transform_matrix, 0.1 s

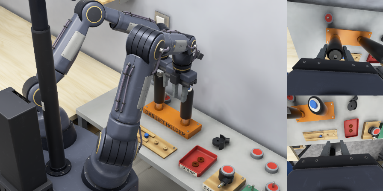R 445 -130 253, 0 0 -100, -1 -100 0, 31. L 561 71 173, 0 0 -100, -1 -100 0, 50. Base. Camera -648 -991 1240, 59 56 -58, 70 -72 1
right matrix: 1.000 -0.006 0.001 0.445 -0.006 -1.000 0.001 -0.130 0.001 -0.001 -1.000 0.253; gripper: 0.031
left matrix: 1.000 -0.006 0.003 0.561 -0.006 -1.000 0.000 0.071 0.003 0.000 -1.000 0.173; gripper: 0.050
base: 0.000 0.000 0.000

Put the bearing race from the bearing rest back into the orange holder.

right matrix: 1.000 -0.006 0.001 0.445 -0.006 -1.000 0.001 -0.130 0.001 -0.001 -1.000 0.254
left matrix: 1.000 -0.006 0.002 0.561 -0.006 -1.000 0.001 0.071 0.002 -0.001 -1.000 0.171; gripper: 0.040
